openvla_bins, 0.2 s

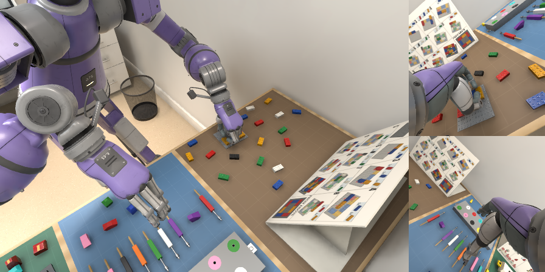R -124 116 479, 4 66 75, 85 37 -37, 96, tips 15 -12 123, 21 106 124, 4 106 125, -13 107 122. L 76 11 840, 1 68 74, -58 -59 55, 3, tips 17 -34 106, 18 -60 108, 6 -44 74, -10 -40 66. Base. Camera 655, -4 -66 -75

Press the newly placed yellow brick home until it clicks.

128 128 128 128 128 128 255 128 128 128 128 128 128 128 128 128 128 128 128 128 130 132 130 135 131 8 128 128 128 128 128 128 128 128 128 128 128 128 128 128 128
